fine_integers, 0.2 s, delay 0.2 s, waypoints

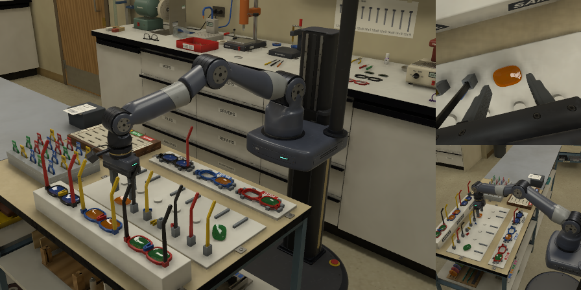R 721 -116 35, 0 0 -100, 6 -100 0, 62. Base. Camera 1452 892 730, -69 -60 -41, -66 75 1
72143,-11553,3531,-31397,-872,44,6237,0,0,0

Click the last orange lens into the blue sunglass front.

72179,-11588,1636,-31398,-857,-56,6237,-22,-44,-5
